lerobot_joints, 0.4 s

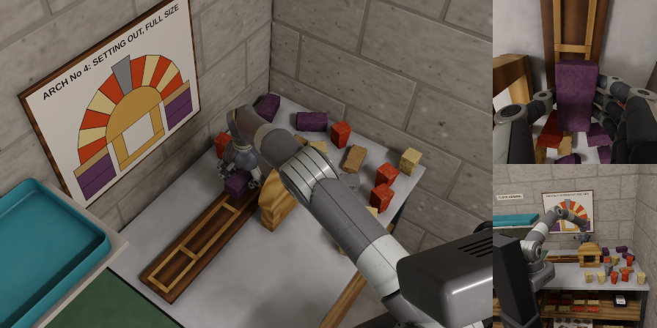R joints -19 67 -23 59 7 64 -50, 791 105 118, 8 0 -100, 87 49 7, 50, tips 0 -37 175, 30 36 178, 0 36 178, -30 36 178. Torso joints 862. Base. Camera -118 476 1376, 59 -25 -77, -40 -92 -1
{"j1.pos": -19.4, "j2.pos": 66.7, "j3.pos": -22.6, "j4.pos": 58.7, "j5.pos": 7.4, "j6.pos": 63.7, "j7.pos": -50.3, "grip.pos": 33, "thumb_x.pos": 0.0, "thumb_y.pos": -37.3, "thumb_z.pos": 175.5, "index_x.pos": 30.3, "index_y.pos": 36.2, "index_z.pos": 178.1, "middle_x.pos": 0.0, "middle_y.pos": 36.3, "middle_z.pos": 178.1, "ring_x.pos": -30.3, "ring_y.pos": 36.4, "ring_z.pos": 178.1, "t1.pos": 862.0, "forward.pos": 0.0, "left.pos": 0.0, "turn_left.pos": 0.0}

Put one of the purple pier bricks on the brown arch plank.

{"j1.pos": -18.7, "j2.pos": 68.5, "j3.pos": -21.4, "j4.pos": 59.2, "j5.pos": 9.3, "j6.pos": 60.0, "j7.pos": -49.5, "grip.pos": 23, "thumb_x.pos": 0.0, "thumb_y.pos": -16.1, "thumb_z.pos": 170.1, "index_x.pos": 30.3, "index_y.pos": 24.3, "index_z.pos": 175.8, "middle_x.pos": 0.0, "middle_y.pos": 24.3, "middle_z.pos": 175.8, "ring_x.pos": -30.3, "ring_y.pos": 24.4, "ring_z.pos": 175.8, "t1.pos": 862.2, "forward.pos": 0.0, "left.pos": 0.0, "turn_left.pos": 0.0}
